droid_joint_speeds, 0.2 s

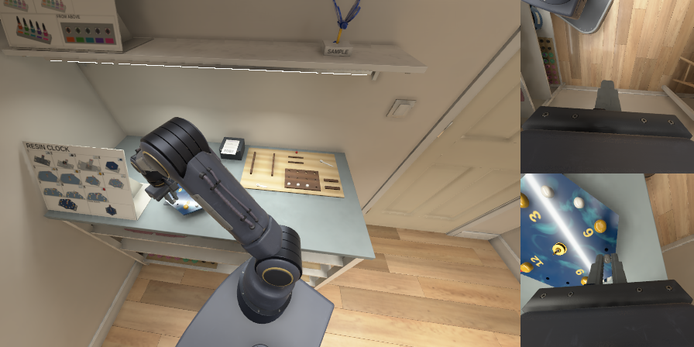R joints -26 49 -33 82 5 55 -8, 546 -169 72, 0 0 -100, -15 99 0, 12. L joints 61 -33 12 120 -6 76 -21, 171 380 251, 1 0 -100, -48 88 0, 0. Torso joints 535. Base. Head -54 49. Camera 18 -63 686, 39 -53 -75, -81 -59 0

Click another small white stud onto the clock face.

[0.00, -0.02, 0.00, 0.04, -0.01, -0.01, -0.01, 1.00, 0.00, 0.00, 0.00, 0.00, 0.00, 0.00, 0.00, 1.00, 0.000, 0.000, 0.000, 0.00, 0.00, 0.00]
